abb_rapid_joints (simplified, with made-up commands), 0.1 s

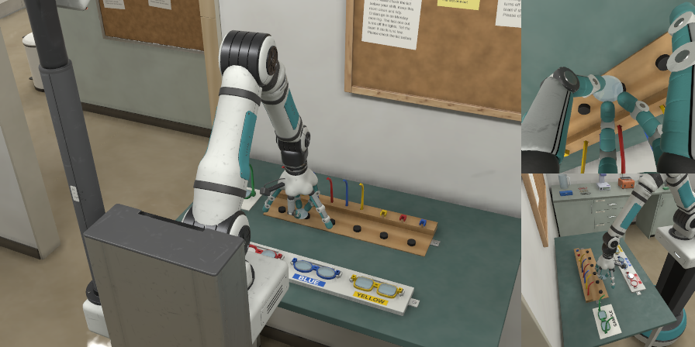R joints -5 32 116 -2 24 7, 565 43 56, 14 0 -99, 99 -1 14, 23, tips 0 -19 146, 93 -30 144, 12 16 146, -12 16 147, -97 -32 142. Torso joints 731. Base. Camera -775 -559 1146, 74 40 -55, 44 -89 -5
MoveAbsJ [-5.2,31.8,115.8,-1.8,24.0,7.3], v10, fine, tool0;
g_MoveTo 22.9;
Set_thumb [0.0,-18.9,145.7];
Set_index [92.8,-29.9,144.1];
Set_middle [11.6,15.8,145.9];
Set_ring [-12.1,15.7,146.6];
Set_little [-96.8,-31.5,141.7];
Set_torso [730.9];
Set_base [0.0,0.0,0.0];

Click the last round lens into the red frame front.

MoveAbsJ [-8.6,27.8,122.2,-3.4,24.0,12.1], v300, fine, tool0;
g_MoveTo 8.2;
Set_thumb [0.0,-10.8,141.4];
Set_index [92.2,-30.1,143.7];
Set_middle [6.5,9.6,142.1];
Set_ring [-6.6,8.8,142.2];
Set_little [-94.4,-31.1,142.7];
